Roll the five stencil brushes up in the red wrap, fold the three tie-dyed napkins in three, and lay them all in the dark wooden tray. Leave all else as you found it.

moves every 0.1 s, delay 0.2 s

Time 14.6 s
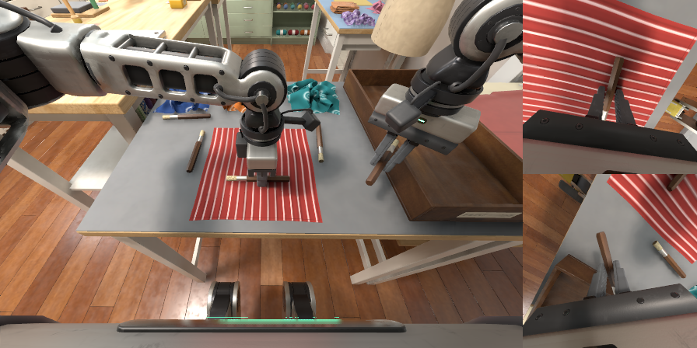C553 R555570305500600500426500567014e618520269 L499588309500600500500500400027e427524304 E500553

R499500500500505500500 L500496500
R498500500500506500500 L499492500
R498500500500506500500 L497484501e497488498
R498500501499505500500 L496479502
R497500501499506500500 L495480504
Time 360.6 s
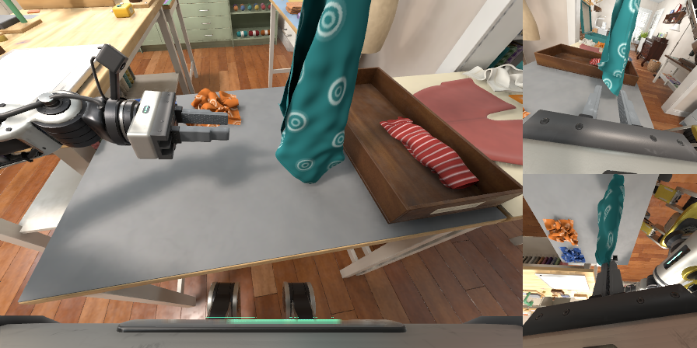C553 R518495315459591492545513412002e586478274 L485553312597518517517500402030e375538258 E500553

R499500503506485501500 L502499499
R499499503507485501500 L502499499
R500500503508485501500 L502499499500500501500
R500500503507484501500 L502499499
R500500503507484501500 L502499499
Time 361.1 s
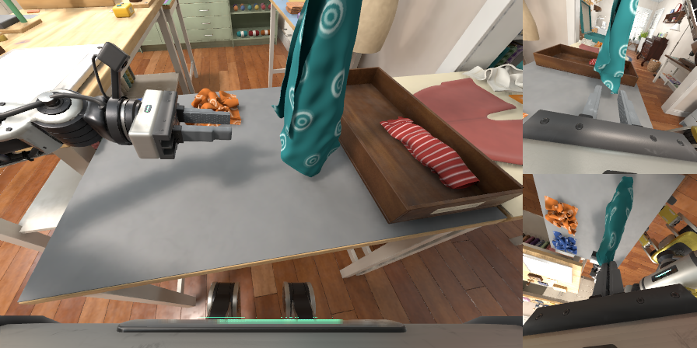C553 R518495317459591492568525431002e585479276 L486552311597519517517500402030e375538259 E500553

R499499503507484502500 L502499500
R499499503507484502500 L503499499
R499500503508484501500
R499500503508484501500 L502499499500500501500
R499500503507484501500 L502499499
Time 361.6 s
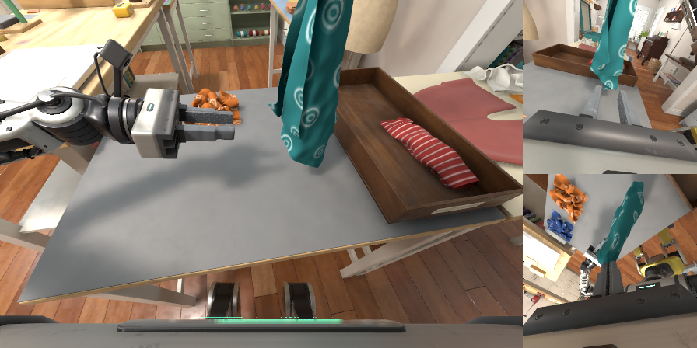C553 R517495319459591492584535459002e584481279 L487552311597519517517500402030e375538260 E500553

R500500503506485501500 L502499499
R500500503506486501500 Le500496501
R500499503506487501500 L502499499
R499499502506487501500
R499500502506488501500 L501500499500500501500
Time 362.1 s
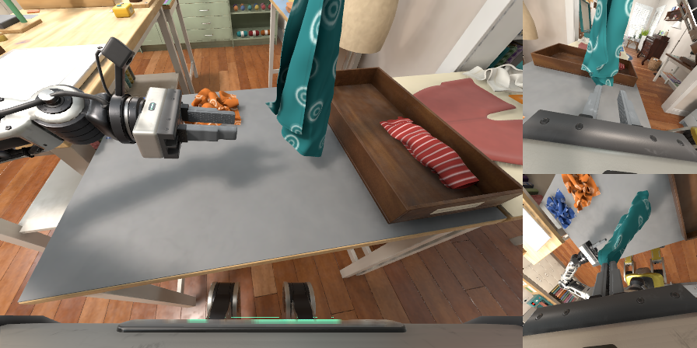C553 R517494321459591492591540489002e583483282 L488551310597520517517500402030e375536261 E500553

R500500502505489501500 L501500499
R500500502504491501500
R500500502503493501500 L501500500
R500500501502496501500
R500500500501498500500
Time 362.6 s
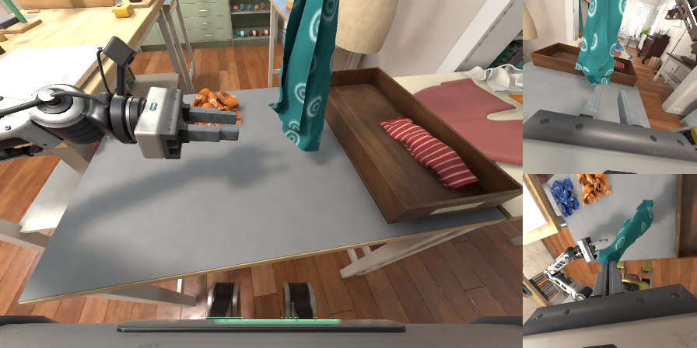C553 R517494322459591492590542511002e582484283 L489551310596521517517500402030e375536261 E500553

hold
hold
hold
hold
hold
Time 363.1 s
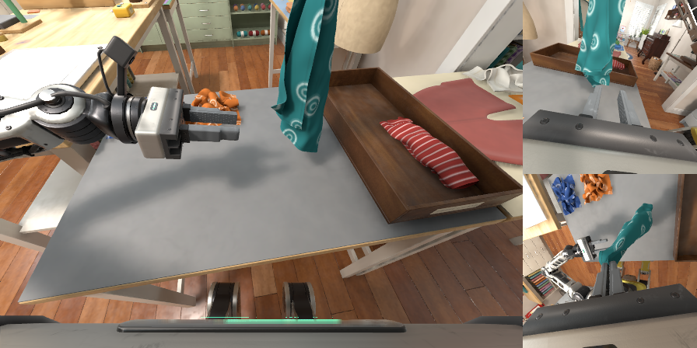C553 R517494322459591492590541513002e582484283 L489551310596521517517500402030e375536261 E500553

hold
hold
hold
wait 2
L506496506
L512493513500500500497
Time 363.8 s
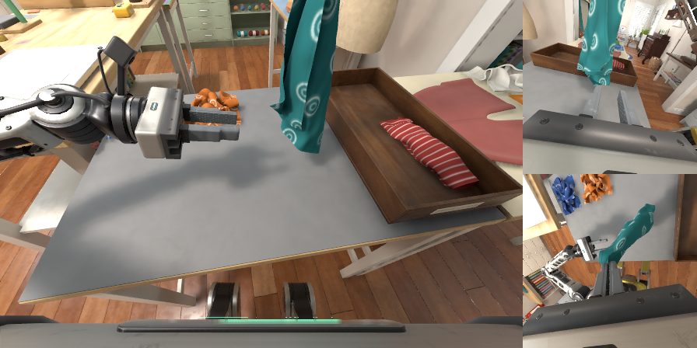C553 R517494322459591492590541513002e582484283 L489551310596521517517500402030e375536261 E500553

L516493515
L518494513500499501500
L519496509
L520498506
L520500504
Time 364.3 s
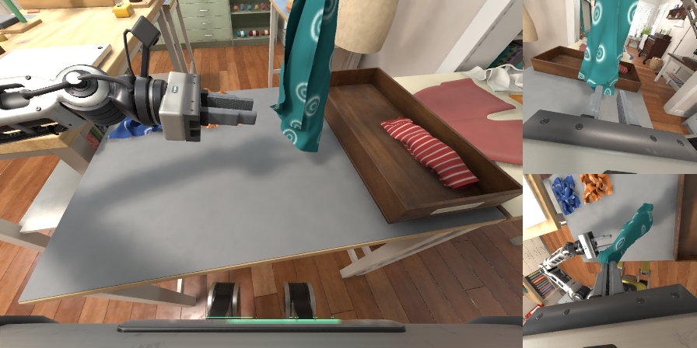C553 R517494322459591492590541513002e582484283 L498548316596521517518500402027e381532273 E500553

L519500503
L516500503
L512500503
L507500502
L502500500
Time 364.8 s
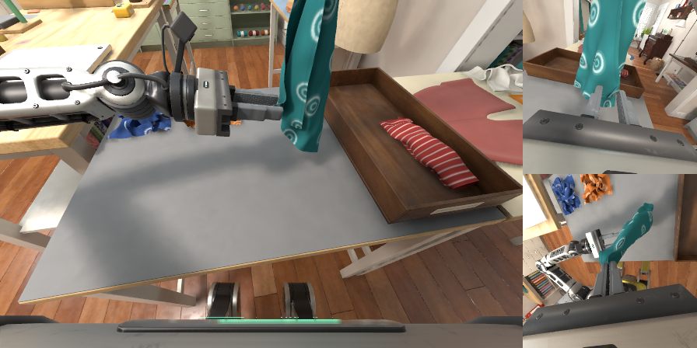C553 R517494322459591492590541513002e582484283 L507548319596521518518500402027e388529281 E500553

hold
hold
hold
hold
hold
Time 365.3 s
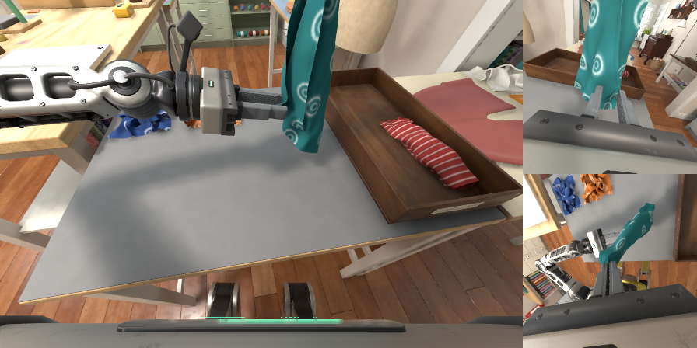C553 R517494322459591492590541513002e582484283 L508548319596521518518500402027e389529282 E500553

hold
hold
hold
L501500500500501499485
L501500500500501499473
L501500499
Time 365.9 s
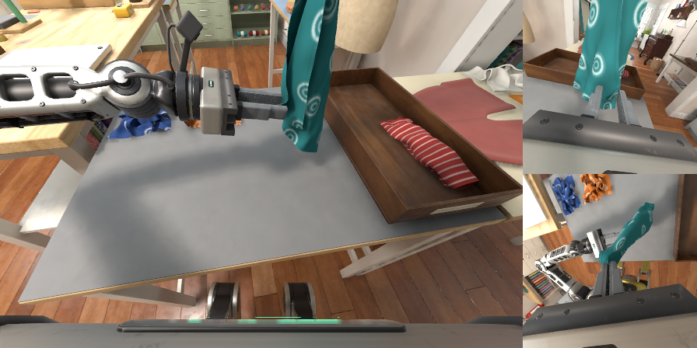C553 R517494322459591492590541513002e582484283 L508548319596521518518500402027e389530282 E500553

L502500499
hold
hold
hold
hold
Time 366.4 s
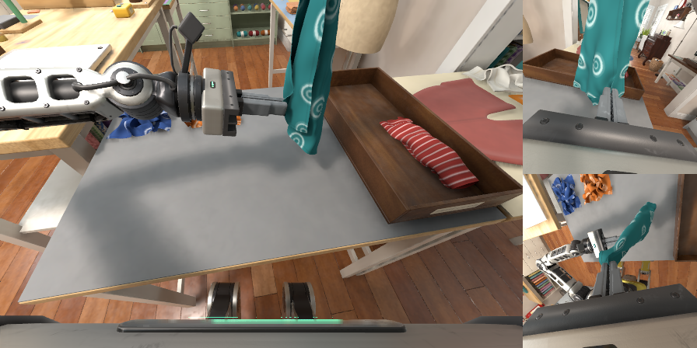C553 R517494322459591492590541513002e582484283 L508548318596521517517500402002e389530282 E500553

hold
hold
hold
hold
hold
hold
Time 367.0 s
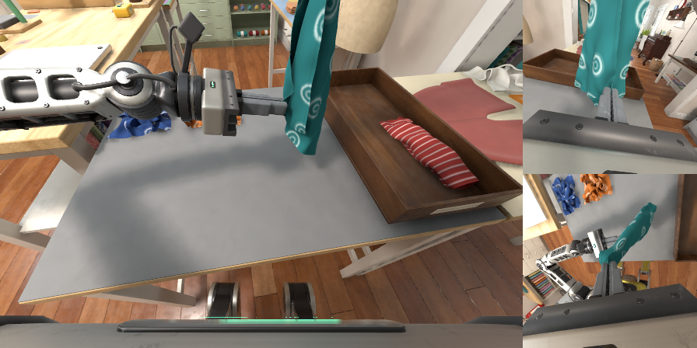C553 R517494322459591492590541513002e582484283 L508548318596520517517500401002e389530282 E500553

hold
hold
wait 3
R500501499502496500500 L495499498499500502500
R501502497504492500500 L489498496499500505500
R502503496505490501500 L486498494499500506500
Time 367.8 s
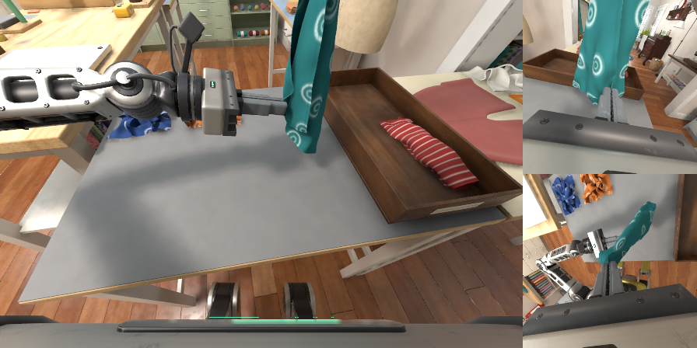C553 R517495322459591492590541514002e582484283 L508548318596521517517500401002e388529281 E500553

R502504496505490501500 L485498494499500506500
R501504496505490500500 L484497493499500506500
R501504495505490500500 L483496493499500506500
R502504495505489500500 L483496493499500506500e491485484
R502505496505488500500 L483496493499500506500
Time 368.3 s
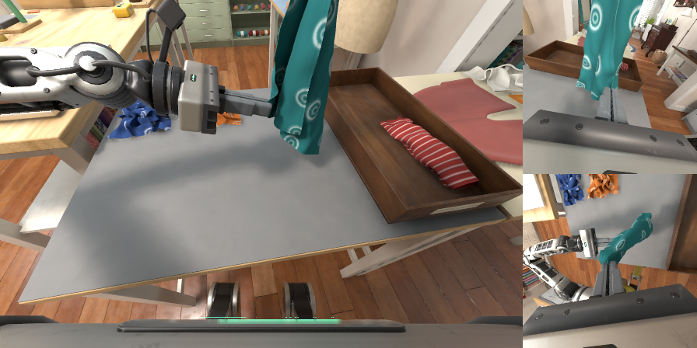C553 R518496319460591493585540534002e585486283 L500546315593532517518500402002e383520274 E500553

R501505495505487500500e505502499 L483495492498500507500
R501504495505487500500e505501498 L482494492498500507500
R502504495505487501500 L482493492499500507500
R502505495505488501500 L483493492499500507500
R502505495506487500500 L484491492499500507500
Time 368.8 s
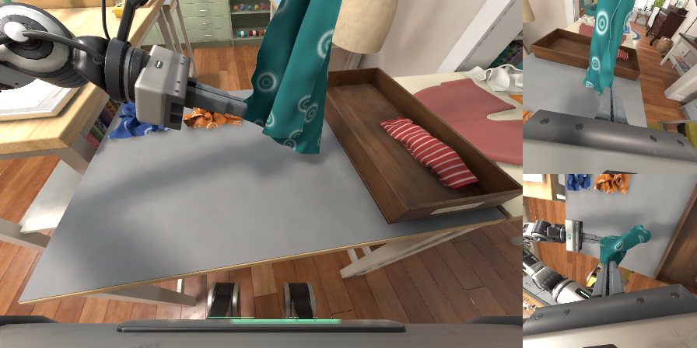C553 R519499317461592493574535557002e588488283 L490543311589543516518500402002e379514265 E500553

R502504494506487500500 L485490492499500507500
R502505495505487500500 L485489493499500507500
R502505495505487500500 L486488493498501508500
R502505495505487500500 L487487493498501508500
R502505495506486500500 L488486493499500507500
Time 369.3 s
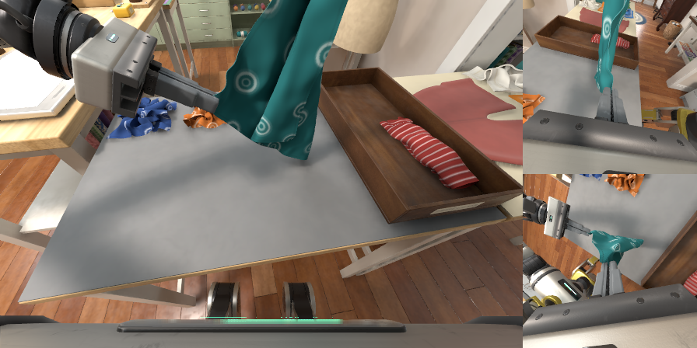C553 R520502314463592493557529577002e591490283 L481538306582555515518500402002e376512258 E500553

R502505495506486501500 L488485493499500507500
R501505494505487500500 L489485493499500507500
R502505495505487500500 L490485493499500507500
R502505495505487500500 L491484493499500507500
R502505495505487500500 L493484494498500507500
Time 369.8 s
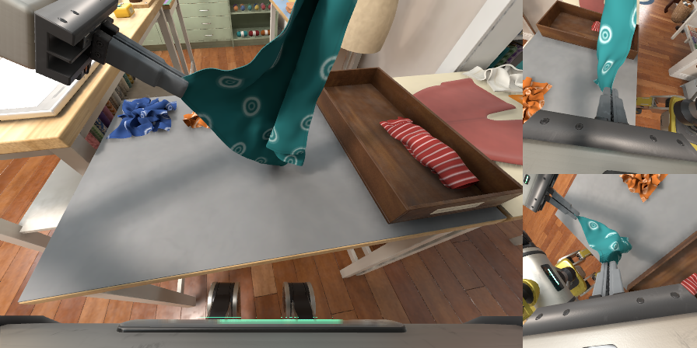C553 R521505311464593494534520592002e593493284 L474530302573567513518500402002e376508254 E500553

R502504495505487500500 L494484494498500507500e507484500
R502504495505487500500 L496483495499500507500
R502504495504489501500 L497483495499500506500
R501505495504490501500 L498483495499500506500
R501505495504489500500e504501498 L499483495499500506500
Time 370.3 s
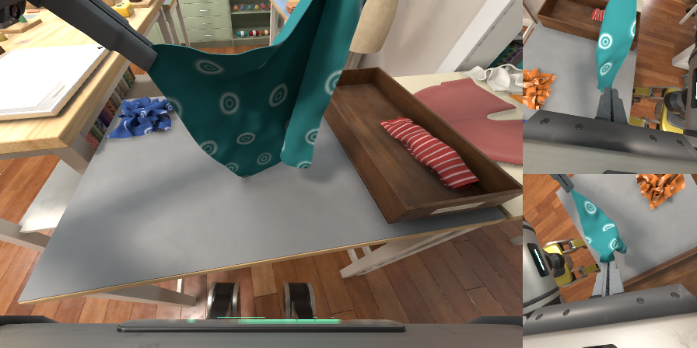C553 R522507308465594494510510599002e595496284 L471520299564576512518500402002e379500254 E500553

R502504495504489500500 L499484495499500505500
R502503496504490500500 L499485496499500505500
R501503497504490500500 L499488497499500506500
R501503498503490500500 L499491497499500505500
R500502499502494500500 L500495498500500503500
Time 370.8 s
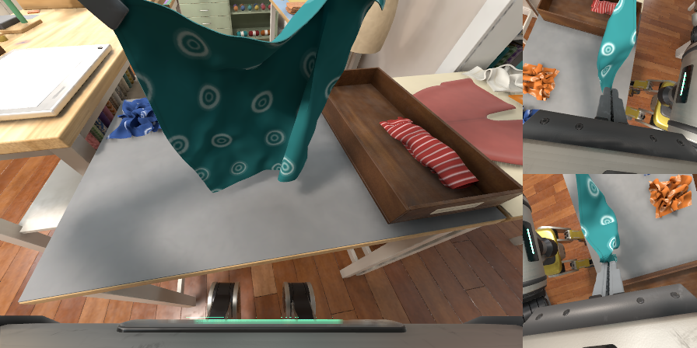C553 R523510305466594494490503599002e597498284 L470512296555583510518500402002e384493256 E500553

R499500499
hold
hold
hold
hold
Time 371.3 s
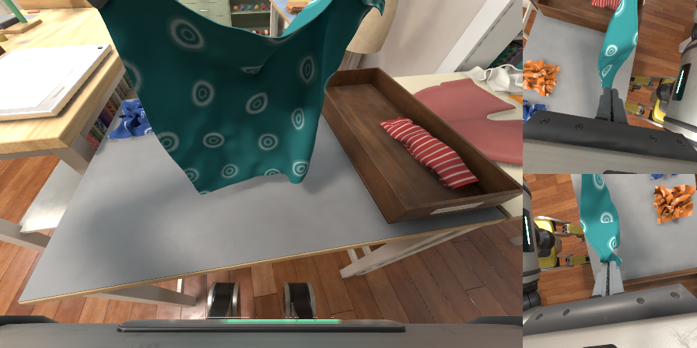C553 R523510305466594494483500599002e597498284 L470510295552585510518500402002e385492256 E500553

hold
hold
hold
hold
hold
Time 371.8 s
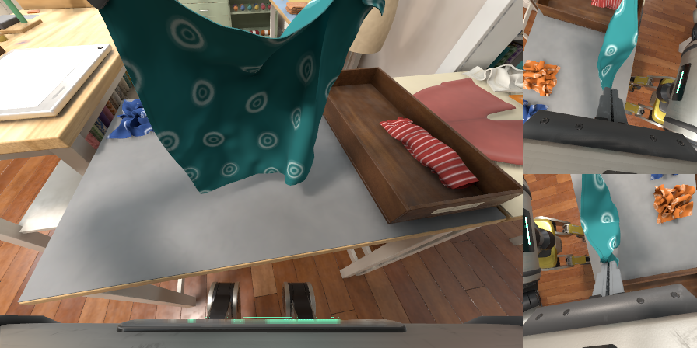C553 R523510305466594494483500599002e597498284 L470510295552585510518500402002e385492256 E500553

hold
hold
hold
hold
hold
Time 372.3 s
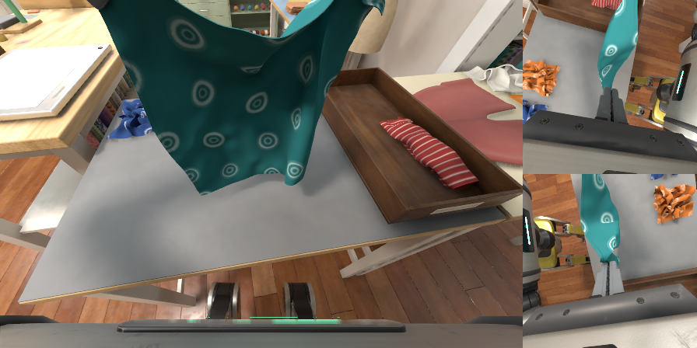C553 R523510305466594494483500599002e597498284 L470510295552585510518500402002e385492256 E500553

hold
hold
hold
hold
hold
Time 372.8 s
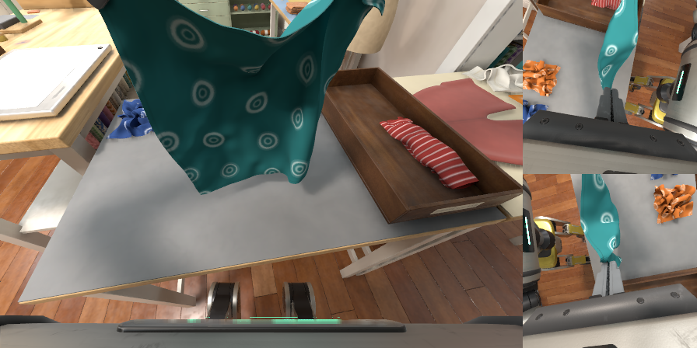C553 R523510305466594494483500599002e597498284 L470510295552585510518500402002e385492256 E500553

hold
hold
hold
hold
hold
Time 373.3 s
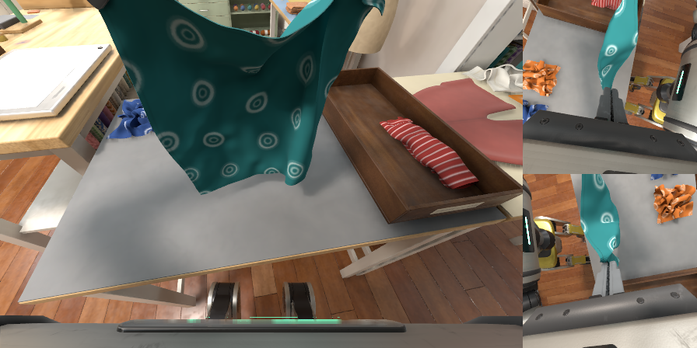C553 R523510305466594494483500599002e597498284 L470510295552585510518500402002e385492256 E500553

R503499495500499499500 L499499495
R505498490500499498500 L499499489499501501500
R506497485501500497500 L499498484
R507497484501500497500 L500497483500500501500
R507497484500500497500 L499497482500500501500
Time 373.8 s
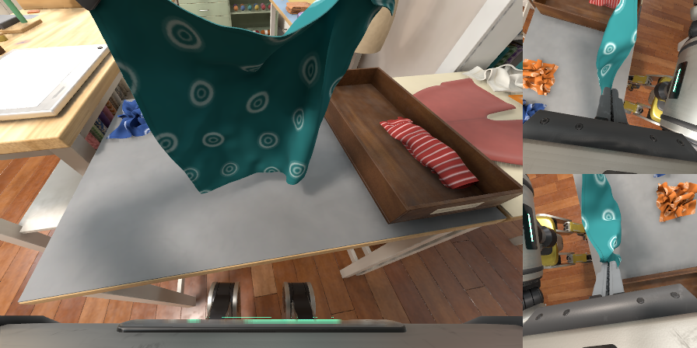C553 R524509301469595495482500598002e598497283 L470510291551585509517499402002e384492255 E500553

R507498485500500497500 L499498483
R505499488500500497500 L499498487500500501500e499502499
R503499492500500497500 L500499492
R502501498 L499502498499500501500
R500505503 L498505503
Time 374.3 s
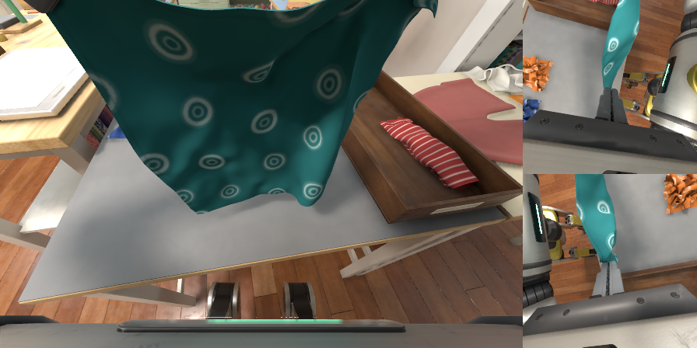C553 R527508294474597495482500598002e599495280 L469508284550586509518500402002e383492253 E500553

R500509507 L498509507
R499512510 L498512510
R498514511 L498514511
R498515512 L498515512
R498515513 L498515513
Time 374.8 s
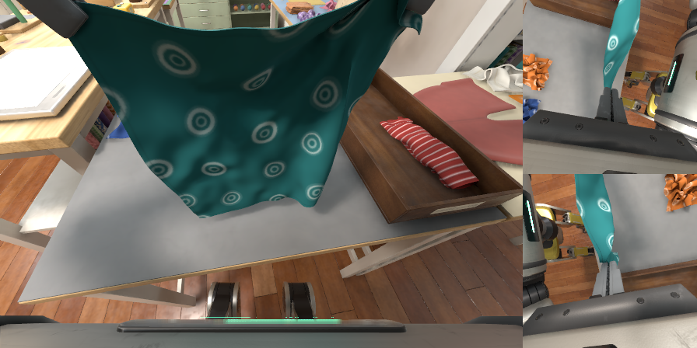C553 R527513298475597495482500598002e600498282 L468513287549587508517499402002e382495254 E500553

R498515514 L498515513
R497516515e500505503 L497515514
R497517516 L497516516
R497517517 L497517517
R497517518 L497518518
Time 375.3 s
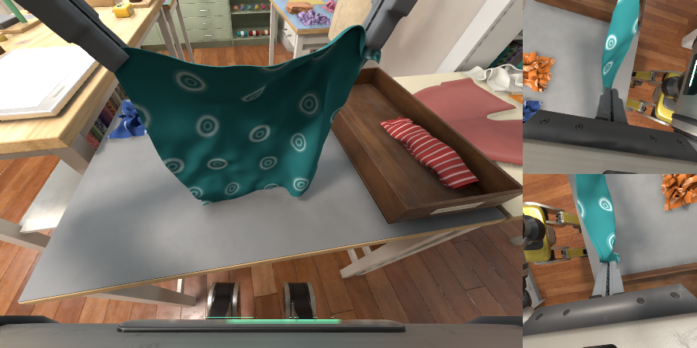C553 R526522306475597495482500598002e599502284 L467522295549587508517499402002e381499257 E500553

R497517518 L496518519
R497517518 L496517518e501503505
R497517518 L497517518e501502504
R496517519 L497517519
R496518521 L496518521
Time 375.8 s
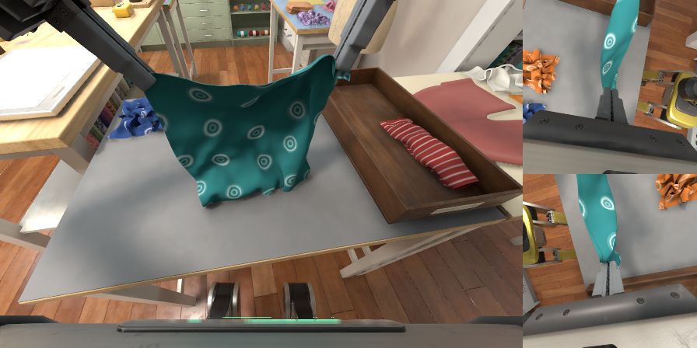C553 R524532316475597495482500598002e597507288 L465532305549587508517499402002e381501260 E500553

R496518522 L496518522
R497518520 L497517520
R497516518 L497516518
R497512516 L497513516
R498510512 L498509512
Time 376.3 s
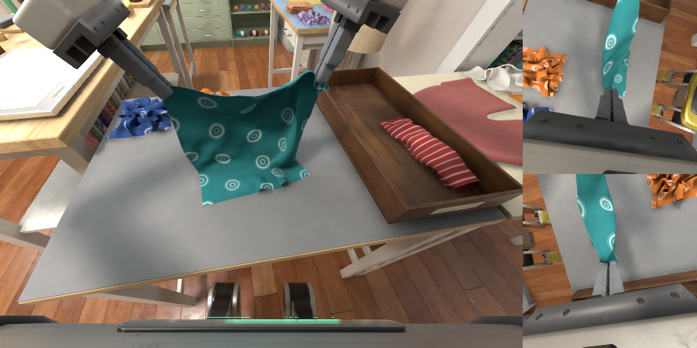C553 R522542327475597495482501598002e593511293 L463542317549587508517499402002e382504265 E500553

R499505506 L499505506
hold
R500500500
hold
hold
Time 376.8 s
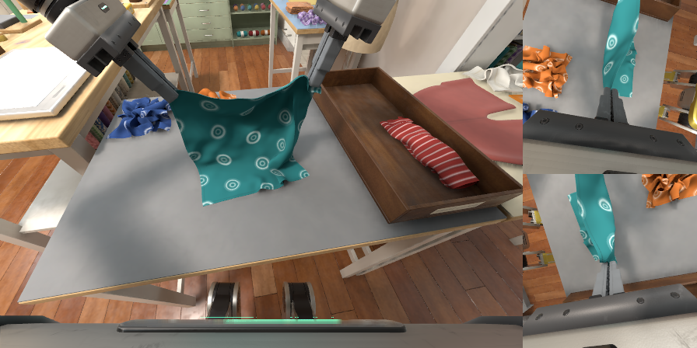C553 R521544330475597495482500598002e592513294 L463544320549587508518499402002e383505267 E500553

hold
hold
hold
R502496495501500499500 L500493495
R503493490501500497500 L500486489501500499500
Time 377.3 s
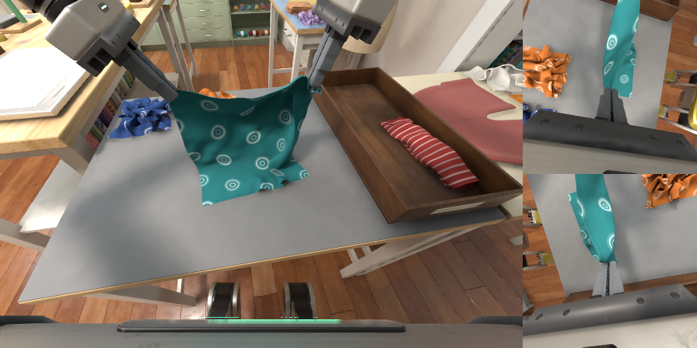C553 R521544330475597495482500598002e592513294 L463544320549587508518499402002e383505267 E500553

R504490486501500496500 L501481485501500498500
R504490484501500496500 L500480484
R505489484500500496500 L501479483500501499500e497494489
R505488484500500497500 L501480483500501499500
R504488484501500497500e504489493 L501481484500500499500
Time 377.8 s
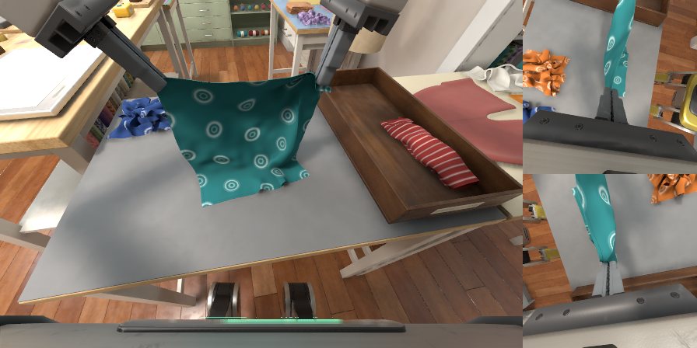C553 R524539323481598497482500598002e594509291 L463534312551585509517500401002e381503262 E500553

R504487484501500497500 L502482484
R504486484500500497500 L502482483
R504485484500500497500 L502482484
R504485485500500497500 L502482485
R503487486500499497500 L502484485
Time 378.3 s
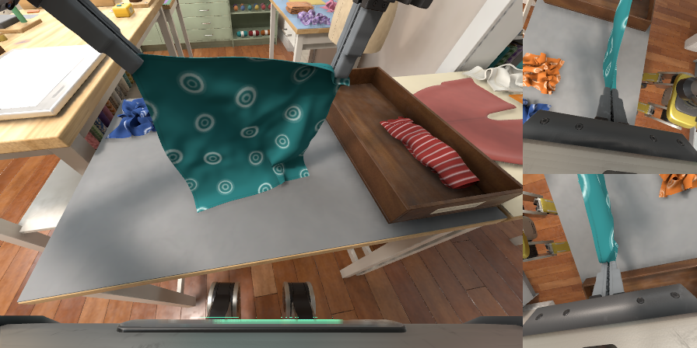C553 R526532314487599498483499598002e595503288 L464524303552585510517500402002e380501258 E500553

R502490489500500497500e500489495 L502487488
R502492491500500498500e500488494 L501491491
hold
R501499499500500499500 L500499499
hold
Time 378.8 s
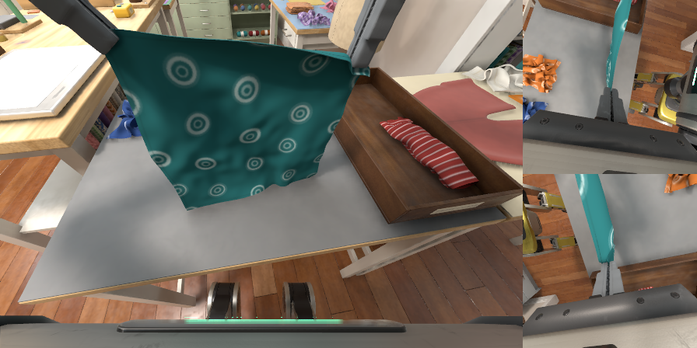C553 R527527308491600499482500598002e595499286 L465518297552585509517500401002e380499256 E500553

hold
hold
hold
hold
hold
